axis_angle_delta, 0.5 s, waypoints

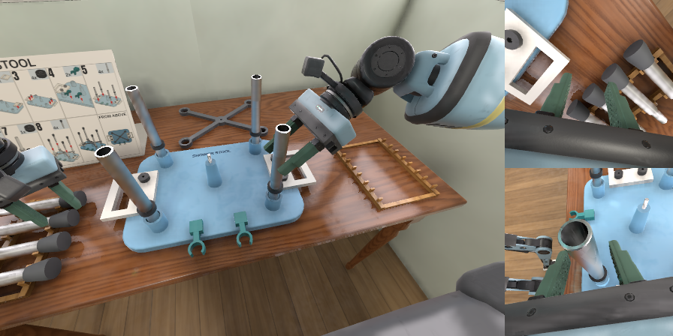R 482 -128 188, -9 76 -65, 99 12 0, 52. L 517 299 109, -1 0 -100, -48 88 0, 45. Base. Camera 239 -19 445, 65 -16 -74, -24 -97 0

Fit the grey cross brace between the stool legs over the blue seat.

right position: 0.4 -2.6 2.7; rotation: -0.55 -0.07 -0.83 0.7
left position: 0.0 0.0 0.0
base: 0.0 0.0 0.0
